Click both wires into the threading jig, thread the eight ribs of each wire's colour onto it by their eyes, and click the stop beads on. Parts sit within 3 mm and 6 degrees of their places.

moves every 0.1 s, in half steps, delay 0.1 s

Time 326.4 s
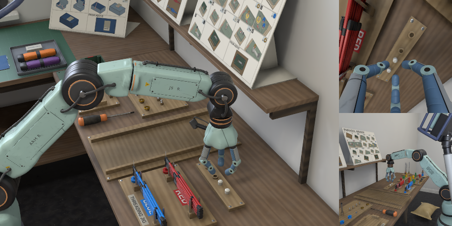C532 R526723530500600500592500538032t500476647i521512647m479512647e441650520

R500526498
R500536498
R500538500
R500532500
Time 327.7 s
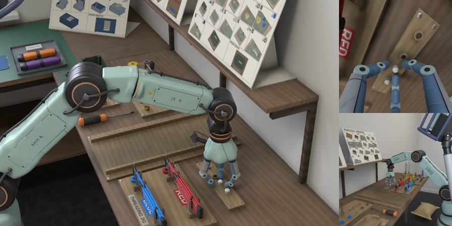C532 R526735530500600500592500538032t500476647i521512647m479512647e442651521

Rt500506500i495497500
Rt500505500i495497500m505497500
Rt500505500i495497500m505497500
Rt500505500i495497500m505497500
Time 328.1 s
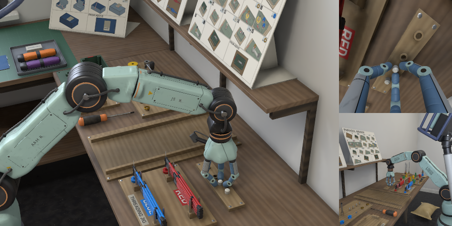C532 R526735530500600500592500538019t500483647i516509647m484509647e442651521

Rt500505500i494497500m505497500
Ri494497500m505497500
Rt500503498i495497497m505497497
Rt500506496i491495494m509495494
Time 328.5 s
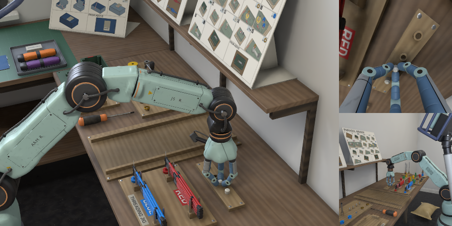C532 R526734530501600500592500538011t500487648i512507649m488507648e442651521

R500500500t500509495i488493492m512493492
R500490500m511494493
R500474500
R500452500
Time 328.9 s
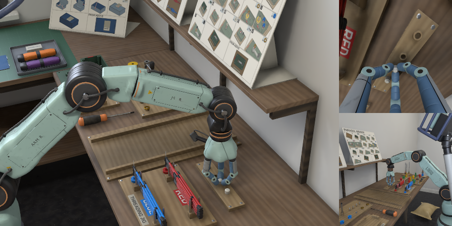C532 R526734530500600500592500538009t500487647i511506647m489506646e442651521

R496434500500498502500
R482418502500492502500
R461416506500484500500
R428440510500480500500
